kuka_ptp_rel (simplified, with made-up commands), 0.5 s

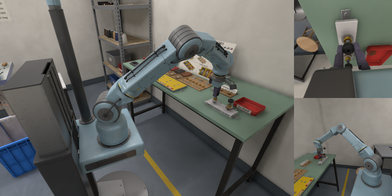R joints 23 46 36 83 -49 72 -109, 645 -17 933, 0 -1 -100, 94 33 0, 25. Torso joints 483. Base. Camera 24 -607 1386, 29 81 -52, 93 -36 -3

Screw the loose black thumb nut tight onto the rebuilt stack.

PTP_REL {A1 -7.37, A2 -2.14, A3 -11.18, A4 -0.69, A5 9.84, A6 -2.89, A7 48.23}
GRIP(17.2)
